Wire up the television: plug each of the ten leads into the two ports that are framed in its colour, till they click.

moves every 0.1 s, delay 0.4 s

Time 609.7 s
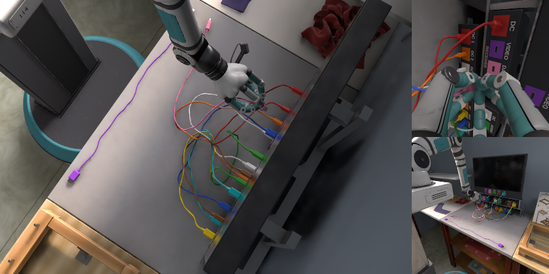C576 R539781343572558462495449414007t500481645i505495640m506506643r494505641l480501644e466647374

hold
hold
hold
R498499499
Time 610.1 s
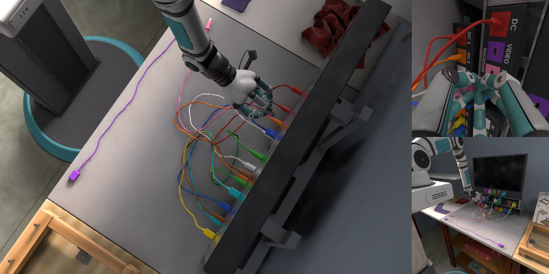C576 R542782341572558462495449414007t500481645i505495640m506506643r494505641l480501644e466649374

hold
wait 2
R505497496500501502500
R511496492500502504500
R513496491501501504500
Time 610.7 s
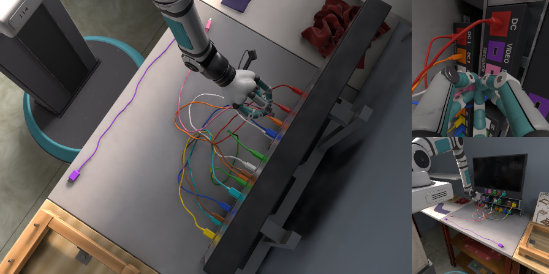C576 R542782340572558462495449414007t500481645i505495640m506506643r495505641l480501644e466649374

R511497492501501503500
R508498493500501502500
R506499496
R504499497
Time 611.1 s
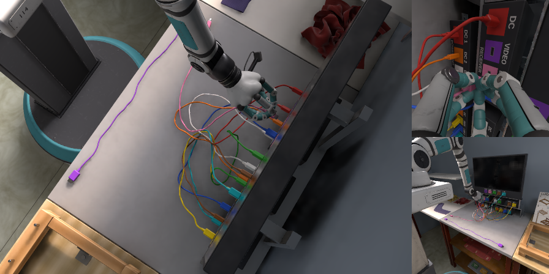C576 R546781338569561461496449414007t500481645i505495640m506506643r495505641l480501644e466649374

R503498497
hold
hold
hold
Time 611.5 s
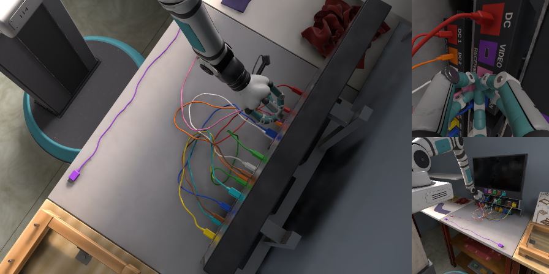C576 R550781336567562460496449414007t500481645i505495640m506506643r495505641l480501644e466650373

R500499499498500497500t500514492i491507493m490488489r509491492l522499488
R501500500496500494500t500517490i487508489m487485485r511487488l526500484
R501500501494501491500t500517490i487508489m487484485r511487488l526499484
R500500501492501489500t500517490
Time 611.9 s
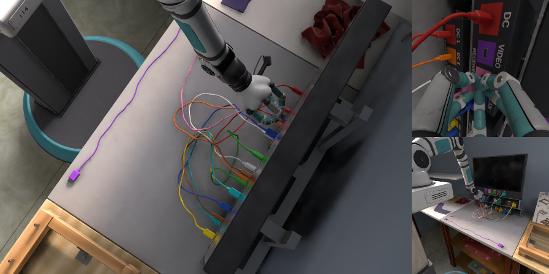C576 R550781336567562460496449414007t500482645i505495640m506506643r495505641l480501644e466650373

R500500501490501487500
R500500500490501487500
R500499500490501487500
R499499500490501486500
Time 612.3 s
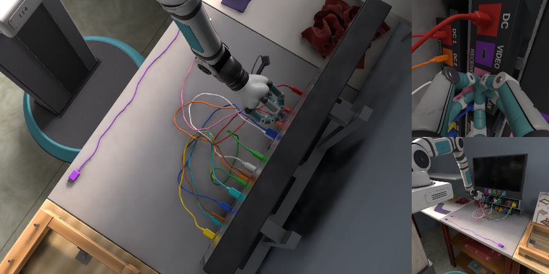C576 R550781336573551455489443418005t500482645i503495639m506505642r496503640l482503643e468655375

R499499500491501486500
R499499500491501487500
R500498499494501491500
hold
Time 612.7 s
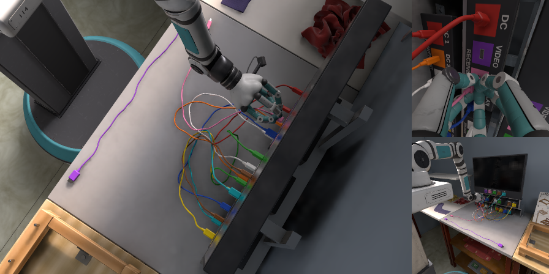C576 R550782337580530448477436427004t500483645i503494639m506504642r495503640l482503643e470665376

hold
hold
hold
hold
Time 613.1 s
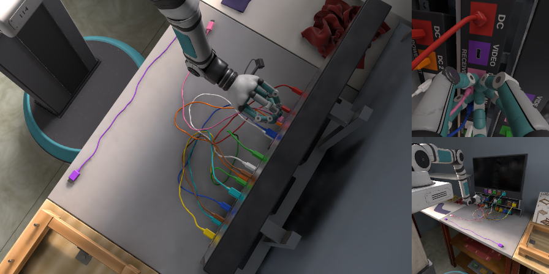C576 R550781337582516445468433433004t500483645i502494639m506504642r496503640l482503643e471673377

hold
hold
hold
hold
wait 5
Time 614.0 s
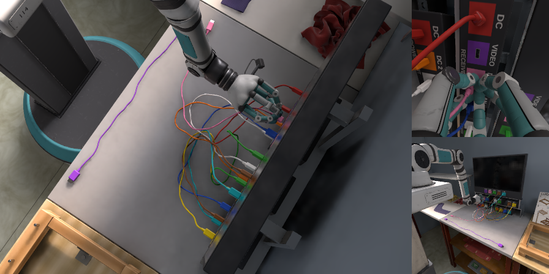C576 R550781337582516445468433433003t500483644i502494638m506504642r496502639l482503643e471673377

hold
hold
hold
hold
hold
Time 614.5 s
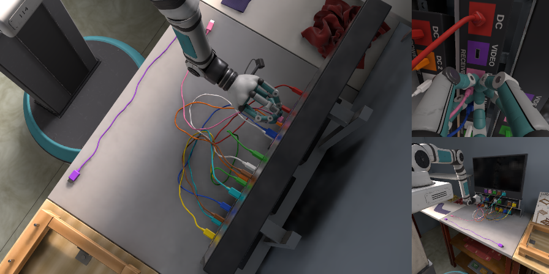C576 R550781337582516445468433433003t500483644i502494638m506504642r496502639l482504643e471673377

R499497498504500497500
R499497498507500495500
R500497497506500496500
R500498496504500497500
R500498496
R500498496
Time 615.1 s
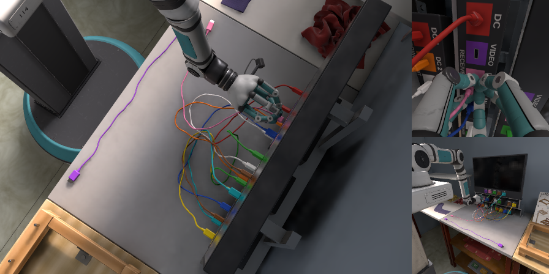C576 R550781337583516446466438429003t500483644i502494638m506504642r496502639l482504643e471673377

R501498496499501500500
R502498497498501501500
R502498498497500501500
R503498498496500501500
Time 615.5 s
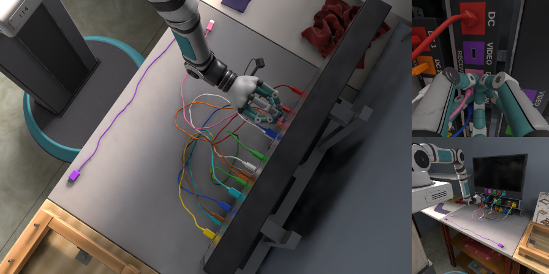C576 R550781336583516447465441427003t500484644i502494638m506504642r496502639l482504643e471672376

hold
R502498496
R502498495501500499500
R502498494502501498500
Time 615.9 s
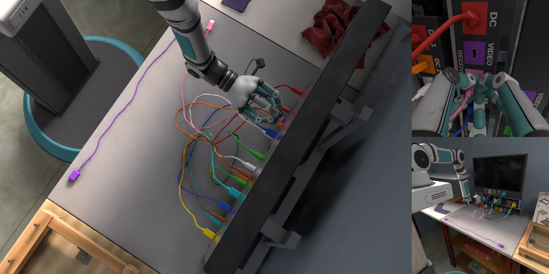C576 R550781336583516447467438429003t500484644i502494638m507504642r496502639l482504643e471673376

R503498494502501498500
R504499495
hold
R503498496
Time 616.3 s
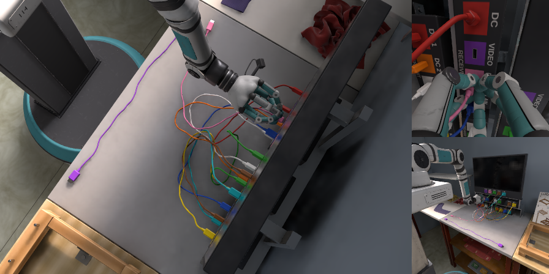C576 R550781336583516447466439429003t500484644i502494638m507504642r496502639l482504643e471673376

hold
hold
R504498497499500500500
R505498498498500500500
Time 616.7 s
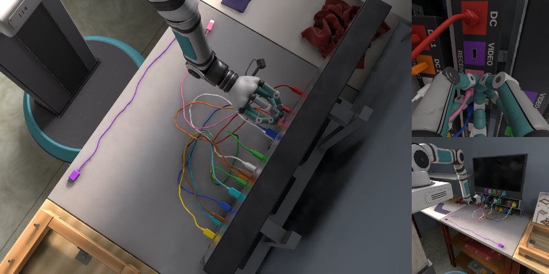C576 R550781336583517447466440428003t500484644i502494638m507504642r496502639l482504643e471673376

R505497497500500499500
R504498496502500498500
R503498495
R503498494
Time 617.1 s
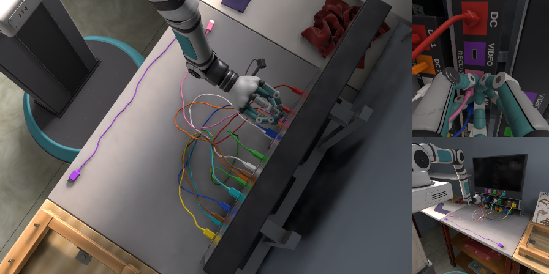C576 R551781336583517446466438429003t500484644i502494638m507504642r496503639l482504643e471673376

R504498495498500500500
R505498496497500500500
R506498497497501501500
R506498497497501501500
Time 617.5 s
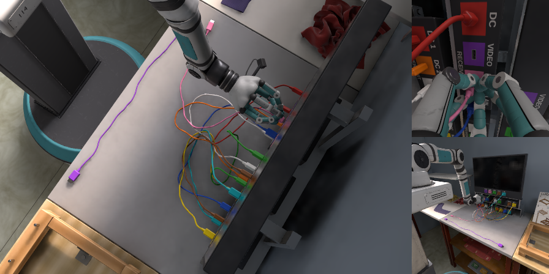C576 R551781336583517447466440428003t500484644i502494638m507504642r496503639l482504643e471673376

R505498496497500500500
hold
R504499494501500498500
R504499493503500498500
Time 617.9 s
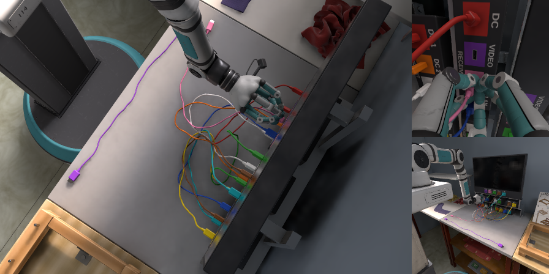C576 R551781336582517446467436430003t500484644i502494638m507504642r496503639l482504643e471673377

R505498494502500498500
R506498495
hold
hold
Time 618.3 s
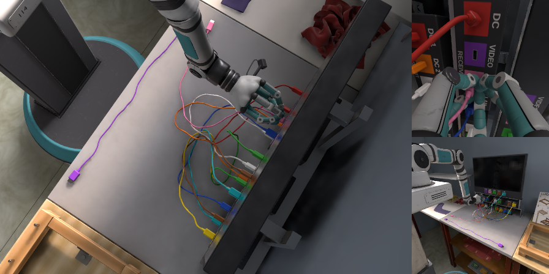C576 R551781336583517446467437429003t500484644i502494638m507504642r496503639l482505643e471673376

R504497495499500500500i489507491l524498486
Rt500508495i497504497m492494492r504497495l517496491
R503496495498500500500t500494501i514498505m503510501r494511504l501492500
R502495496496500501500t500485503i526494508m511521504r486522507l489488503
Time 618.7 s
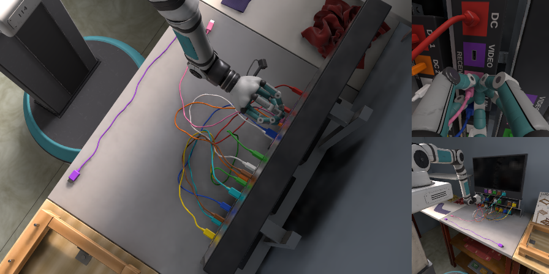C576 R551781336583517446467438429003t500484643i502494638m507504642r496503639l482505643e471673376

R501495497495499502500t500484503i526494508m511520505r485522507l486487504
R498496499494499503500t500487502i518497504l486488503
R497495500493499504500t500495501i510500502m506509503l491492502
R497496501493498505500t500500501i508501502m502504501l498497501
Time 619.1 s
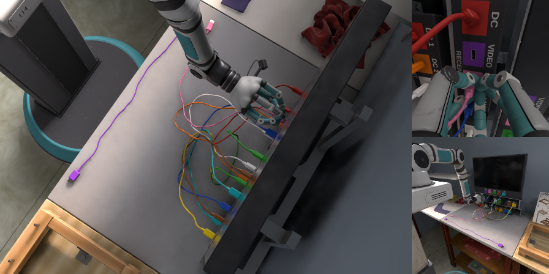C576 R552780335582517446468435431020t500477645i513493642m510513643r492512642l480500644e471672376

R497497501493498505500t500502500m501501500l502501500
R497497501494499504500
R497497501496499502500i499500500
R498496500
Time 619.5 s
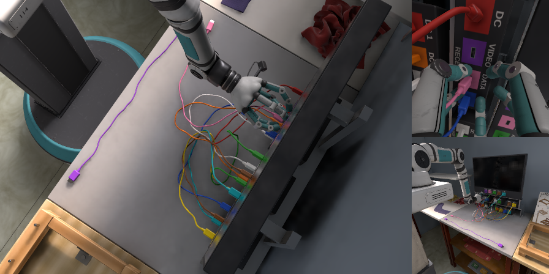C576 R552779335583516446474427437050t500466647i530490646m519526647r481526646l466488647e471671376

hold
R499496500
R499496500501500501500
R499496500501500503500
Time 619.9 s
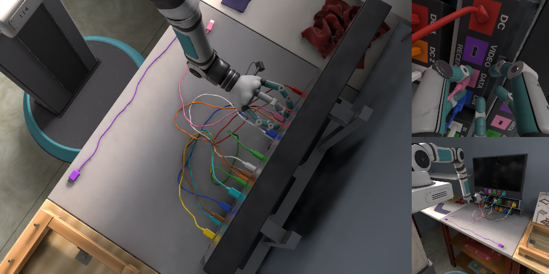C576 R551778335583516446478422442049t500468647i532490647m519526647r481527646l469490647e471670376

R496498501501499504500
R494499502501499504500
R492500503502499505500
R491500505502499505500
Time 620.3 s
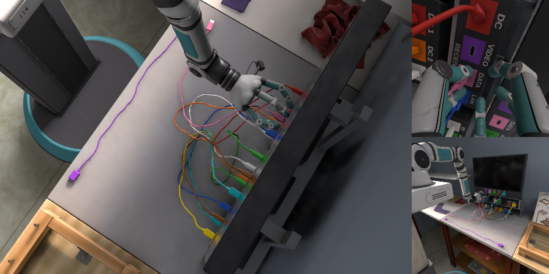C576 R551777335583518447479422441049t500468647i531490647m519526647r481527646l469490647e471668376

R491500505502499505500
R492500504t500502500i497500500m499499500r501499501l502501500
R494502502501500502500t500506500i494502500m497496500r503496501l505502500
R496505501t500509500i491503500m495493500r505494500l508503500
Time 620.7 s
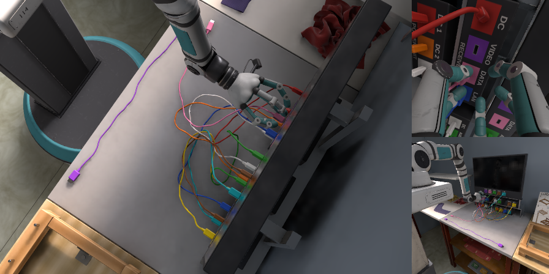C576 R548778337582525449486422439049t500468647i531490647m519526647r481527646l469490647e470663376

R498506500t500511500i490503500m494491500r506492500l510503500
R499506500t500511500i489503500m493491500r506491500l511503500
R498504500t500506500i494502500m493491500r507490500l511503500
R498503500t500506499i493502499m496495499r504495499l506502499
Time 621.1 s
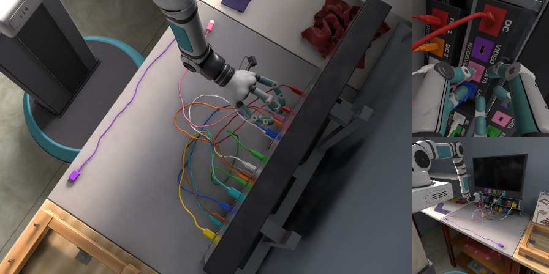C576 R546779338581529449489423438040t500473647i526492647m517523647r483523647l473492647e470662376

R498502500t500505499i495502499m497495499r504495499l501500499
R498502500t500506497i492503496m496495496r504494496l509501495
R498502500t500510495i487504493m492490493r508489493l517503492
Rt500510494i487504492m492489492r508489492l517504491
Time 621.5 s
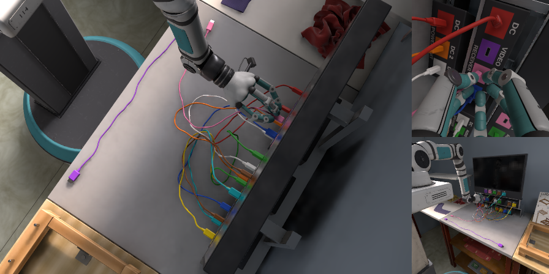C576 R546782338581529449489423438018t500483647i517495647m509513647r490514647l482496648e470665376

R498501500t500505497i494502496m497495497r504495496l511501495
Rt500503498i497502498m498497498r502498498l508500496
Rt500503499m498498499
hold
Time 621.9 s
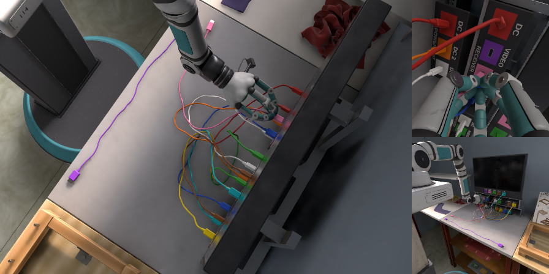C576 R546783338581529449489423438005t500488645i509497644m506508644r494508644l486498646e470666376

Rm498497498
hold
R499499500
R500499499
R501499498
R502498498t500504498i495502498m497496498r503496498l510500496
R503497498t500505497i493502496m496494497r504494497l511501495
